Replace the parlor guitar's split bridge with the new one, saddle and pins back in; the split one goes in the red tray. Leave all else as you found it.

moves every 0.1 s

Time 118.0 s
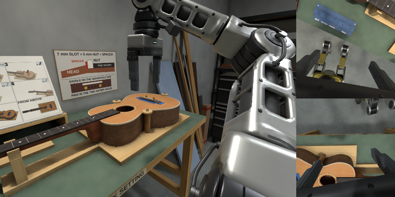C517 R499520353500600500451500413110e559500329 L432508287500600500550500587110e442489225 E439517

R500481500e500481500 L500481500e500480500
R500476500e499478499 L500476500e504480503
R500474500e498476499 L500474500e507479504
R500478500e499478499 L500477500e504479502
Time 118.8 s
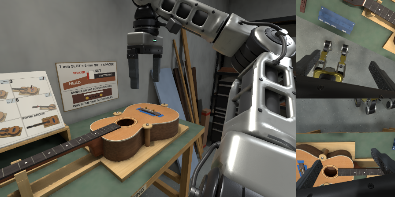C516 R499519353500600500451500413110e558499328 L432507287500600500550500587110e444489226 E439517

R500480500e500480500 L500480500e500480500
R500481500e500481500 L500481500e499480500
R500481500e500481500 L500481500e499481500
R500480500e500480500 L500480500e501480500
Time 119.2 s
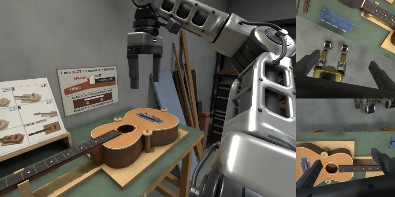C516 R499519353500600500451500413110e558499328 L432507287500600500550500587110e444489226 E439517

R500480500e500480500 L500480500e500480500
R500483500e501481501 L500482501e495481499
R500488500e502485502 L499487501e490481495
R500494500 L499494500e494488496
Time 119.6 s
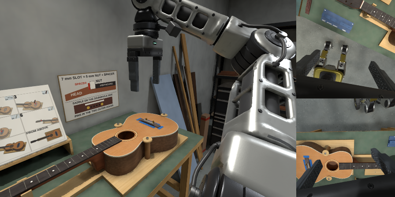C516 R499521353500600500451500413110e559500329 L431509287500600500550500587110e442489225 E439516

R500498500 Le499497498
hold
hold
hold
B500500499
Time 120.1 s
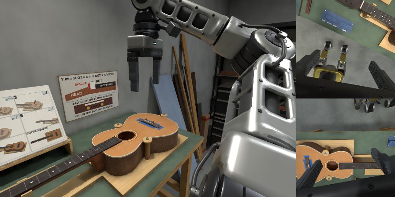C516 R499520353500600500451500413110e559499329 L431509287500600500550500587110e442488225 E439517

B500500493
B500500482
B500500470
L501499501 B500500460
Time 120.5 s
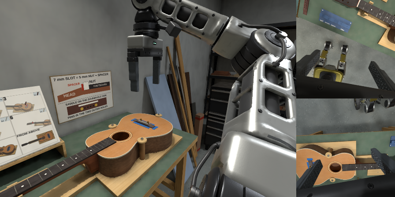C516 R499520353500600500451500413110e559499329 L431509287500600500550500587110e442488225 E439517

R501500500 B500500451
R501500500 L501500501 B500500442
B500500435
R501500500 B500500429
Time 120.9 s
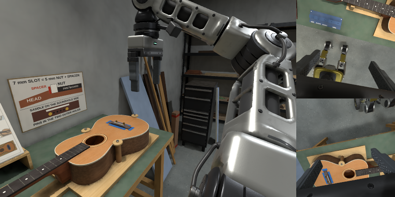C516 R500521353500600500451500413110e559499329 L432509288500600500550500587110e442488225 E439517

R501500500 B500500425
B500500422
B500500421
B500500423
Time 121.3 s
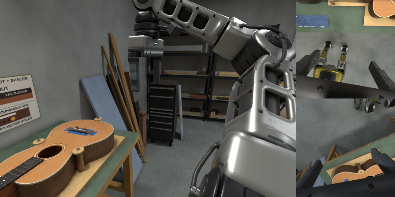C517 R500521353500600500451500413110e559499329 L432509288500600500550500587110e442488225 E439517

R500499500 B500500425
B500500429
B500500435
B500500443
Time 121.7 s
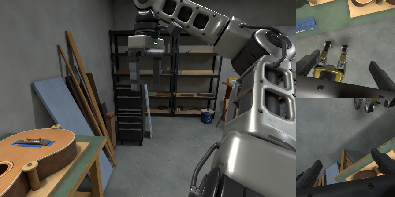C517 R500520353500600500451500413110e559499329 L432509288500600500550500587110e442488225 E439517

B500500451
R499500500 B500500460
B500500470
L499500499 B500500482
